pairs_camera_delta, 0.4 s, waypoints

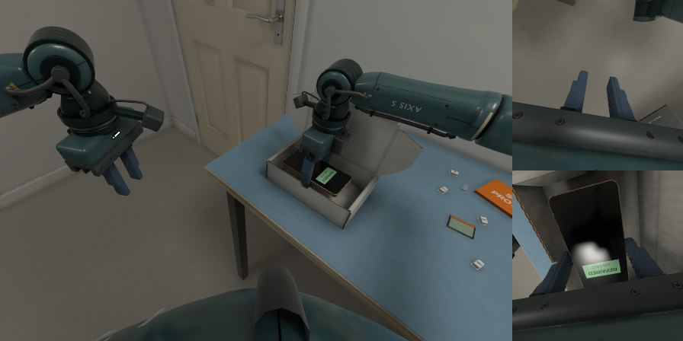R 141 -6 556, 0 69 72, 69 -52 50, 74. L -228 18 428, -1 70 71, -24 69 -68, 28. Base. Head 4 46. Camera 460, 0 -70 -72

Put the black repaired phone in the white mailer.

R: position x=+0 y=+29 z=+30 rotation rx=+0.0 ry=+0.0 rz=+0.0 grip=-6 | L: position x=+0 y=+0 z=+0 | base forward=+0 left=+0 turn_left=+0.0
